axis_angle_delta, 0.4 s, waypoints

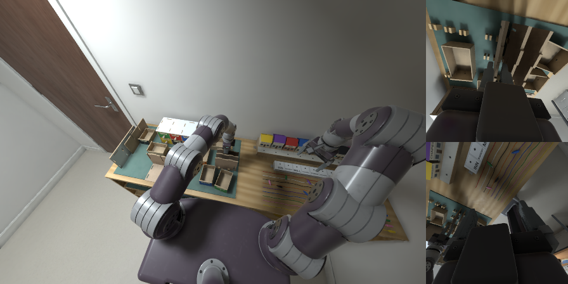R 433 -370 365, -1 0 -100, -73 -69 0, 94. L 547 31 156, 0 0 -100, -100 0 0, 18. Base. Camera 16 13 965, 58 12 -81, 20 -98 0

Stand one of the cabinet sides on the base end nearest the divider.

right position: 0.0 0.0 0.0
left position: 0.0 0.0 -1.6
base: 0.0 0.0 0.0
